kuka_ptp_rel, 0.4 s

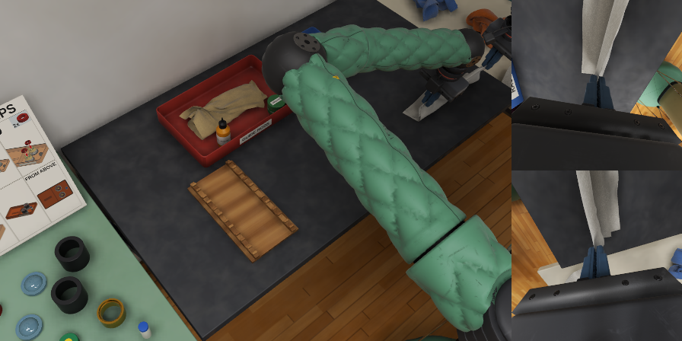R joints 82 90 -91 127 78 -75 -51, 568 -514 79, 17 0 -98, 98 1 17, 3. L joints 100 -1 -107 105 84 -73 17, 581 -279 75, 18 -1 -98, -98 0 -18, 3. Torso joints 673. Base. Camera 106 683 1091, 46 -37 -81, -62 -78 0

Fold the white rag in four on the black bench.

R: PTP_REL {A1 -2.15, A2 2.20, A3 -1.31, A4 2.17, A5 -3.84, A6 4.78, A7 1.08}
R: GRIP(3.3)
L: PTP_REL {A1 -0.31, A2 -1.36, A3 -1.67, A4 1.83, A5 -3.85, A6 0.08, A7 4.02}
L: GRIP(3.3)
